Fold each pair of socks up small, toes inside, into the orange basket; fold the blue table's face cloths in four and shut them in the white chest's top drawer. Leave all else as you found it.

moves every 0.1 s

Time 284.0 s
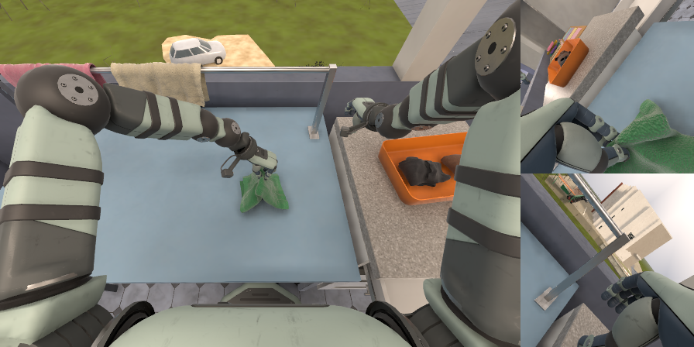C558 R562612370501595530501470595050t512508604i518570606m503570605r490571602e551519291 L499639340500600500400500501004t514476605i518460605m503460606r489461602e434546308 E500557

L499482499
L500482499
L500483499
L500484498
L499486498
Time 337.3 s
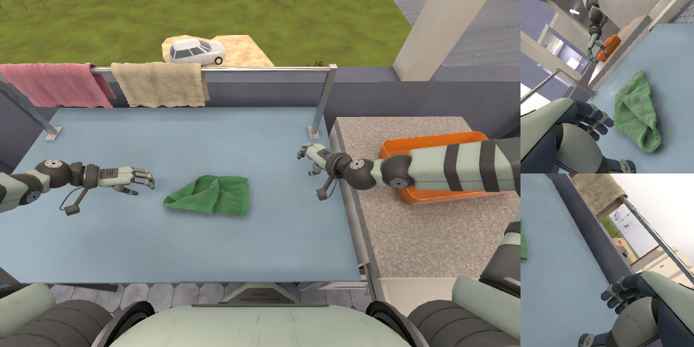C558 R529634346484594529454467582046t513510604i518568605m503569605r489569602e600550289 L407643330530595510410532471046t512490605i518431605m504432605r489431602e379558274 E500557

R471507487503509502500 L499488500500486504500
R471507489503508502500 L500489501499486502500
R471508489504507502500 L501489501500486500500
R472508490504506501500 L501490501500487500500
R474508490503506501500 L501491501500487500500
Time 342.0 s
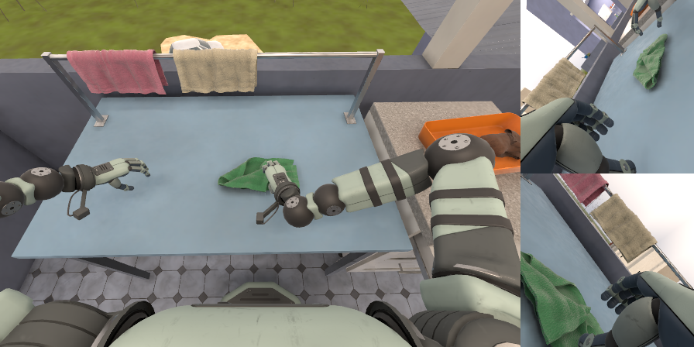C558 R503642338487590541474457586046t513510604i518568605m503569605r489569602e581575305 L407636333521595521430530435046t512490605i518431605m504432605r489431602e378545263 E500557

Re510522492
Re509524492
R501500499t500501500i500499500r500499500e508525491
R499503497501498501500t500504500i500495500m500496500r500496500e499510497
R499507495502495501500t500506500i499497500m500499500r500495500e487488509
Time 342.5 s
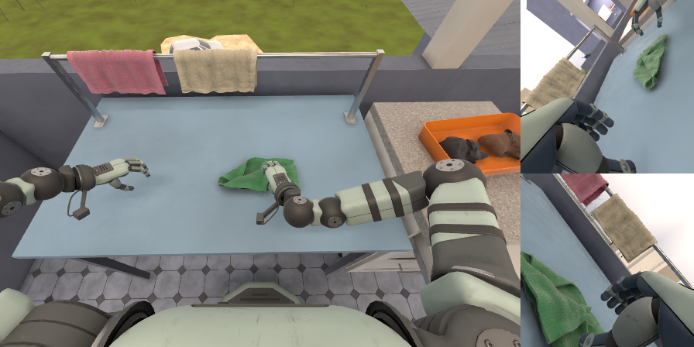C558 R503643338486590541474457586044t513511604i518567605m503568605r489568602e585586302 L407636333521595521430530435046t512490605i518431605m504432605r489431602e378545263 E500557

R500510495504492501500t500501500i500500501r500499500e480480513
R500512496505491502500t500502500i500498500m500498500r500498500e480488510
R501514496505490503500t500510499i500494500m500496500
R501515496505489503500t500499500i500499500m500500501r500499500
R501517497505489503500t500499500i500501500m500499500
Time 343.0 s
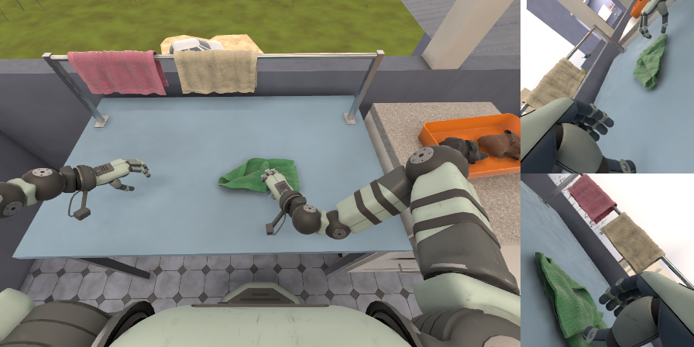C558 R502650336476586545461449577032t513518604i518562605m503565605r489564602e577583306 L407636333521595521430530435046t512490605i518431605m504432605r489431602e378546263 E500557

R500517498505489503500i500501500
R499516499504491502500
R498516501502495501500
R498514502
R498513502
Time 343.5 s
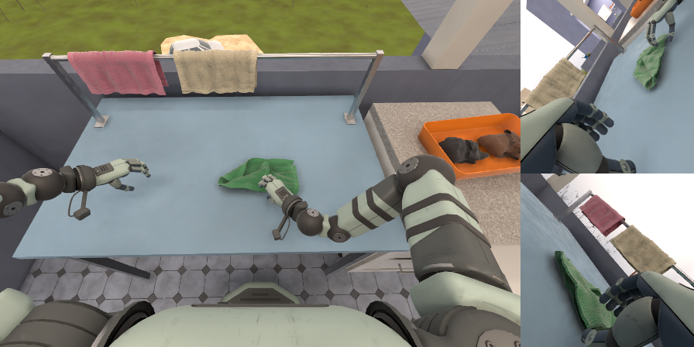C558 R501659337468583546453444568036t513515604i518563605m503564605r489564602e575589305 L407636333521595521430530435046t512490605i518431605m504432605r489431602e378546263 E500557

R499508502
hold
R501500499501500500500
hold
hold
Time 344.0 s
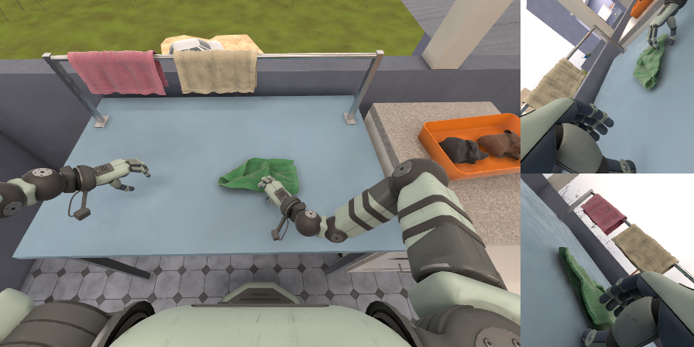C558 R500661338468582547453443568036t513515604i518563605m503564605r489564602e574591305 L407636333521595521430530435046t512490605i518431605m504432605r489431602e378546263 E500557

R498499503r500499500
R496499506t500504500i500496500m500496500r500496500
R496499506t500505500i500495500m500495500r500495500
R496499506m500495500r500495500
Rt500504500i500495500m500495500r500495500
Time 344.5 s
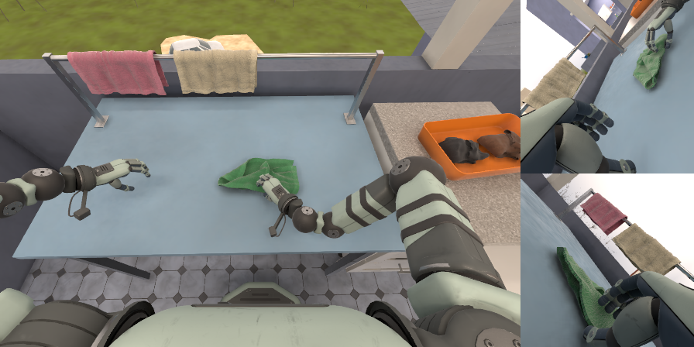C558 R498661341468582547453443568028t513519604i518559605m503560605r489560602e573590306 L407636333521595521430530435046t512490605i518431605m504432605r489431602e378546263 E500557

R500499501t500504500i500495500m500495500r500495500
R501500500i500495500m500495500r500495500
R500500500t500504500i500495500m500495500r500495500
Rt500504500i500495500m500495500r500495500
R500500500t500504500i500495500m500495500r500495500
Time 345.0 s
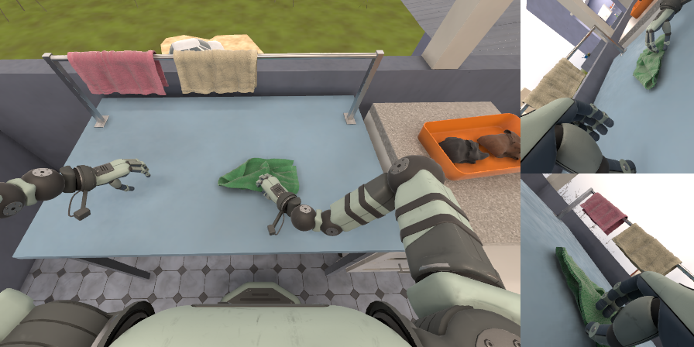C558 R498661341468582547453443568015t513524604i518551605m503552605r489552602e572590306 L407636333521595521430530435046t512490605i518431605m504432605r489431602e378546263 E500557

Rt500504500i500495500m500495500r500495500
Rt500504500i500495500m500495500r500495500
R500499500t500504500i500495500m500495500r500495500
Rt500505500i500494500m500495500r500495500
R500499500t500505500i500494499m500495500r500495500
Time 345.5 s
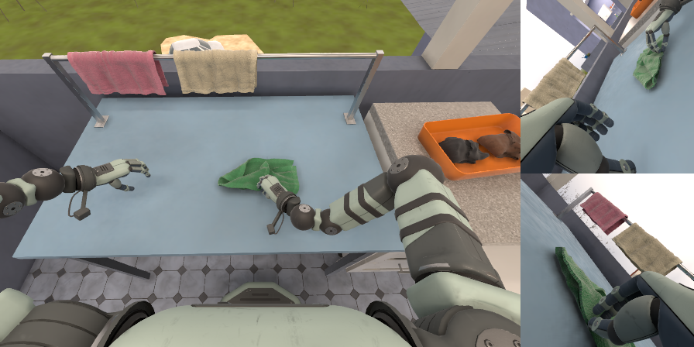C558 R497661342468582547453443568002t513530605i518544606m503544605r489544602e572590306 L407636333521595521430530435046t512490605i518431605m504432605r489431602e378546263 E500557

R500500500t500505500i500494499m500495500r500494500
Rt500505500m500495500
Rt500506500
Rt500508499
Rt500509498i500498499
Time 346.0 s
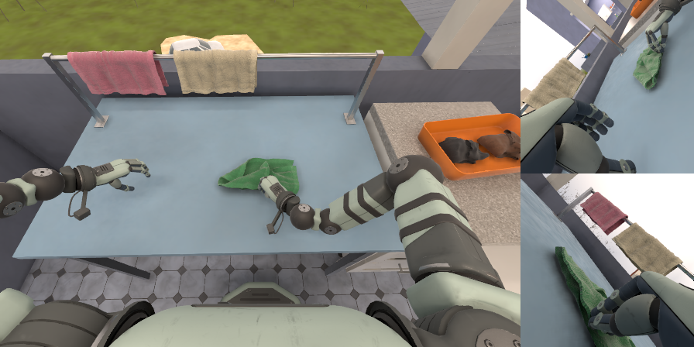C558 R497661342468582547453443568000t513532606i518540605m503541607r489538602e572590307 L407636333521595521430530435046t512490605i518431605m504432605r489431602e378546263 E500557

Rt502520492i498490496m501493496
Rt504533483i497483491m502489493
Rt506539475i496478487m502487492
hold
R501499499t507531478
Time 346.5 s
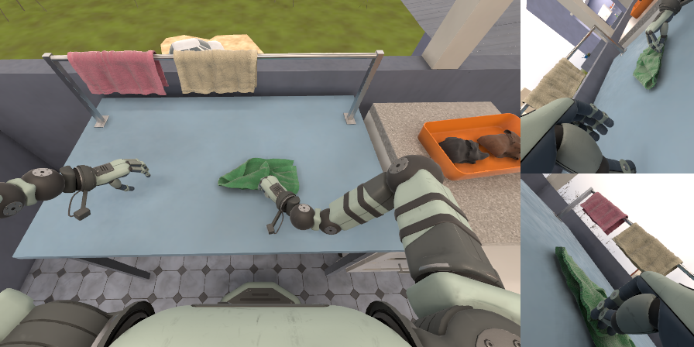C558 R497661342468582547453443568000t511543602i518538604m503537605r489538602e572590307 L407636333521595521430530435046t512490605i518431605m504432605r489431602e378546263 E500557

R500495500499500499500t507530479i496479487
R499490501497500498500
R497485503496500498500
R496484503496500498500
R496484504496500497500
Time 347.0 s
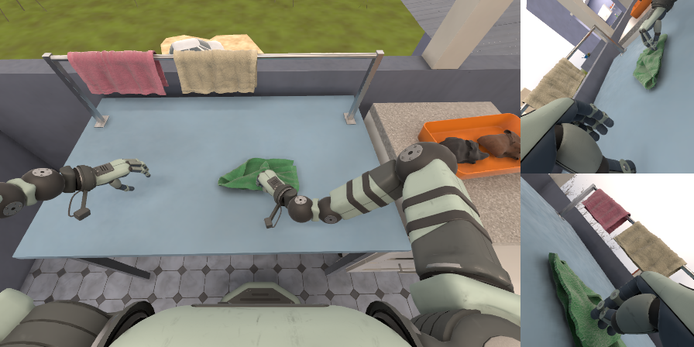C558 R496656344471586542451449571000t511544602i518538604m503537605r489538602e573582308 L407636333521595521430530435046t512490605i518431605m504432605r489431602e378546263 E500557

R495483505495500497500
R494483505495500497500t501493502i500504501m500505500r500504500
R493483505495500497500t500493502
R492483506496500497500i501503501
R492484507496500497500t500503498i500496499m500500499
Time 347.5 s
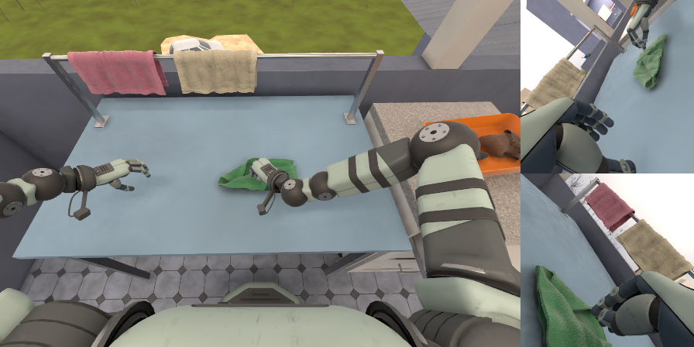C558 R492647347476591534449458575000t512543602i519543606m503540604r489542602e573570309 L407636333521595521430530435046t512490605i518431605m504432605r489431602e378546263 E500557

R492486507496499497500t499498500i500498500m500501501
R492487506496500497500
R493489505496500497500t499496501i501500500
R494491505497500498500t498496500
R497495502
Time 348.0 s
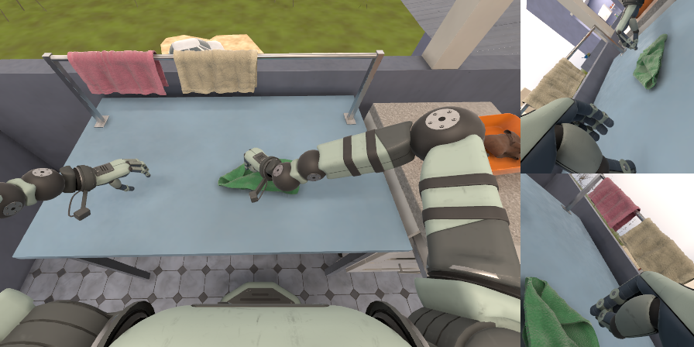C558 R488642350480594528447465577000t512542601i520541605m503539605r489542602e569563309 L407636333521595521430530435046t512490605i518431605m504432605r489431602e378546263 E500557

R499498500t498497500
Re500503500
Rt497498500
hold
R502499500500499499500t497497500i501501500
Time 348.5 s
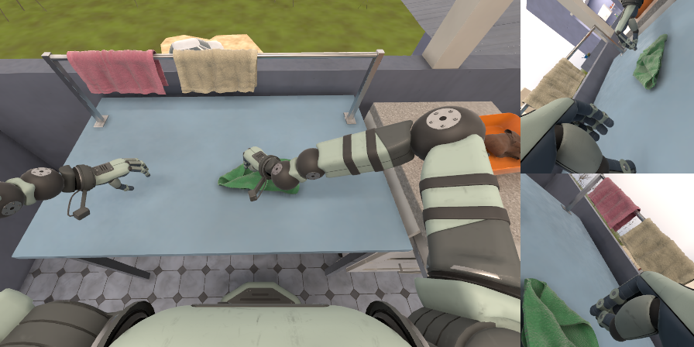C558 R487641350480594528447466577000t512541600i521541605m503539605r489542602e569563309 L407636333521595521430530435046t512490605i518431605m504432605r489431602e378545263 E500557

R505500502499497498500t497490502i502507502m499509502r500507501
R509500505498494498500t496476502i503519503m498523503r500516501
R512499507498492498500t496467501i502529503m499528502r499525500
R514499508498490497500t499474500i500521501m501522499r501518499
R515501508497489496500t501486500i500516499
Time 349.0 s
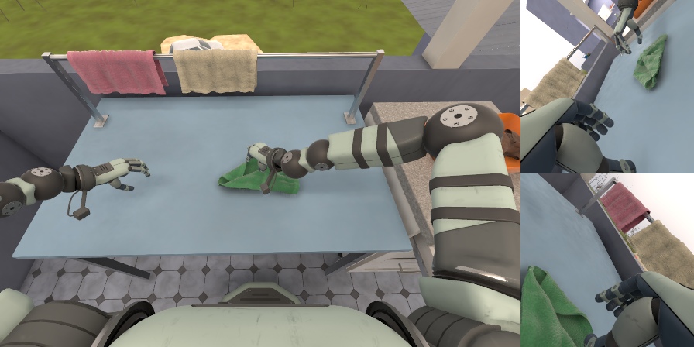C558 R492641354482596522435471570043t509510602i522563609m502567606r489566603e572560308 L407636333521595521430530435046t512490605i518431605m504432605r489431602e378545263 E500557

R515501509497488496500t502495501i498510499r501506499
R516503510497488496500i498509498
R516503510497487496500t501500501i498507498
R517503510497486496500t501501501i498505498
R518504510496486495500i499504498
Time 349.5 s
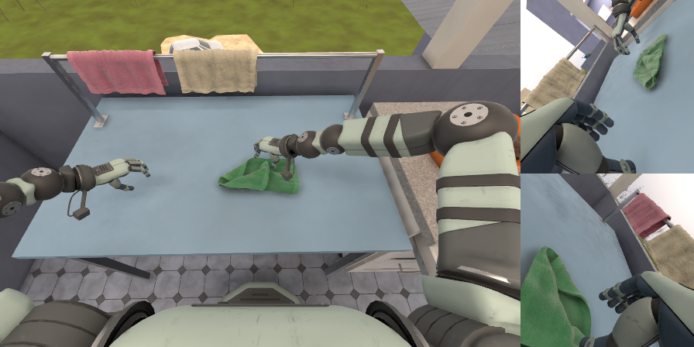C558 R501643359485598512418481554049t511508604i519570609m503570605r490570602e575559307 L407636333521595521430530435046t512490605i518431605m504432605r489431602e378545263 E500557

R518505509496486495500t501501500
R517505509496486495500
R517506509497486496500t502501501i499498498m500499500
R516506508498486496500t501500501
R516507507498486496500
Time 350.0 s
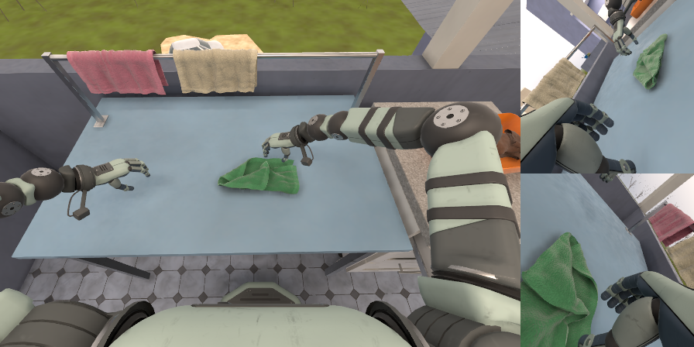C558 R510646364492600504405491531048t512509605i518569606m503570605r490571602e572560308 L407636333521595521430530435046t512490605i518431605m504432605r489431602e378545263 E500557

R515509506499486496500
R515511506499487496500
R514511506500488497500
R513512505500489497500
R512511504500489497500
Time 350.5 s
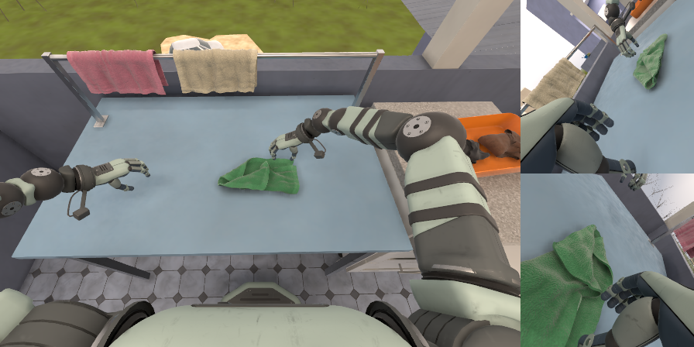C558 R517653368498600501400498509048t512509605i518569606m503569606r490571602e566567310 L407636333521595521430530435046t512490605i518431605m504432605r489431602e378545262 E500557

R510510503499490497500
R509509502499492498500
hold
R503501499
hold
hold
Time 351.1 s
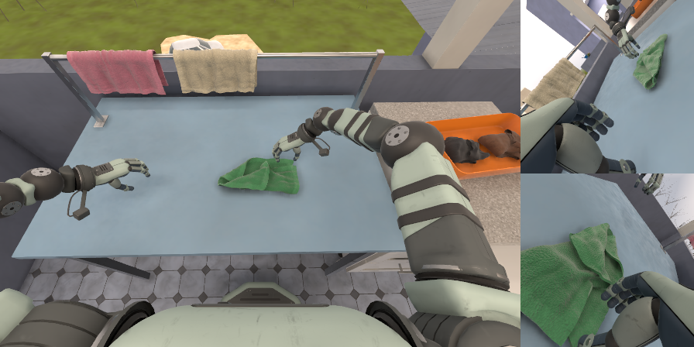C558 R520656369500600500400500500048t512509605i518569606m503569606r490571602e562572311 L407636333521595521430530435046t512490605i518431605m504432605r489431602e378545262 E500557

R500502499
R499505500
R498508500
R498508500
R498509499
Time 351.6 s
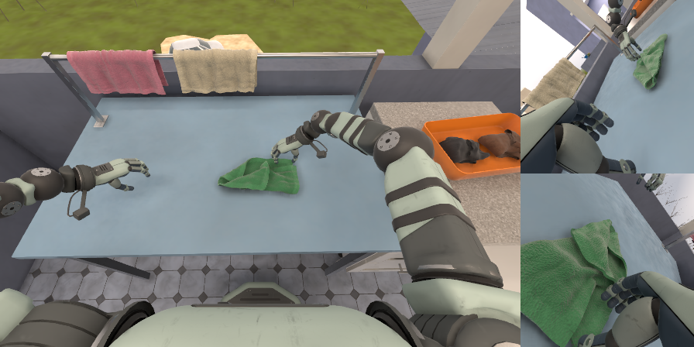C558 R519659369500600500400500500048t512509605i518569606m503569606r490571602e560576311 L407636333521595521430530435046t512490605i518431605m504432605r489431602e378545262 E500557

R499508500
R499508500
R499506500
hold
R500500498
